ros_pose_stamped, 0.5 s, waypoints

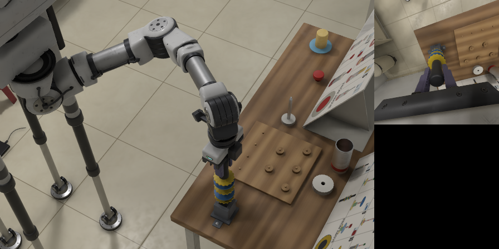R 761 111 236, 1 0 -100, -3 100 0, 29. Camera 1260 -590 1528, -40 46 -79, 80 60 -5
pose: {position: {x: 0.7611, y: 0.1113, z: 0.2356}, orientation: {x: -0.013, y: 1.000, z: 0.002, w: 0.006}}
gripper: {position: 0.0288}

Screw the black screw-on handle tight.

pose: {position: {x: 0.7610, y: 0.1116, z: 0.2333}, orientation: {x: -0.529, y: 0.848, z: -0.004, w: 0.007}}
gripper: {position: 0.0384}
